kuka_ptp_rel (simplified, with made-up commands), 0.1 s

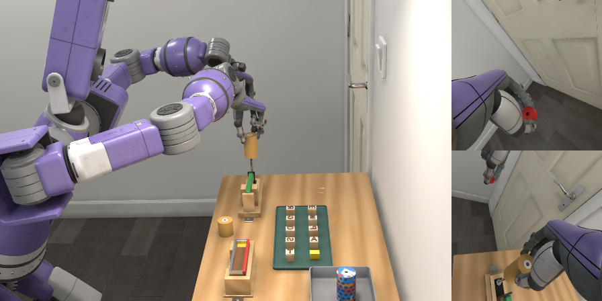R joints 132 -17 -87 64 -104 63 -143, 503 292 167, 1 0 -100, 66 75 1, 31, tips 15 22 124, 24 68 125, 6 68 125, -10 42 56. L joints 3 97 39 101 61 -88 75, 475 539 171, 0 0 -100, -47 -88 0, 19, tips 15 -29 124, 24 -62 125, 6 -63 126, -10 -43 56. Torso joints 327. Base. Camera 614 -1276 796, -11 91 -39, 99 8 -8

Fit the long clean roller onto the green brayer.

R: PTP_REL {A1 -0.32, A2 0.00, A3 -0.28, A4 0.09, A5 -0.26, A6 -0.27, A7 0.17}
R: GRIP(15.8)
L: GRIP(4.7)
